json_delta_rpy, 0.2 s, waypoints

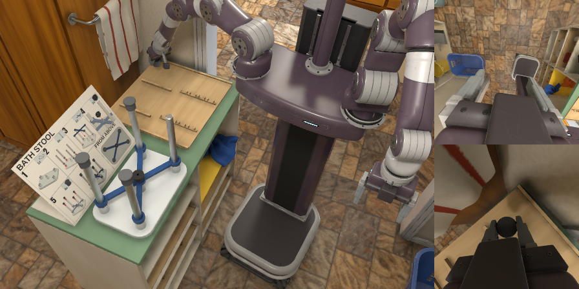R -108 -747 902, -21 -46 -86, -91 41 0, 40. L 342 324 1223, 4 6 -100, 1 -100 -5, 94. Base. Camera 961 235 2051, -54 -33 -78, -53 85 1

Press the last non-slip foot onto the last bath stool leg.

{"right": {"position": {"x": 17.5, "y": 19.3, "z": 12.8}, "rotation": {"roll": 0.4, "pitch": -0.6, "yaw": 0.0}, "grip": 0.01}, "left": {"position": {"x": -0.3, "y": 0.0, "z": -0.2}, "rotation": {"roll": -0.1, "pitch": 0.0, "yaw": 0.0}}}
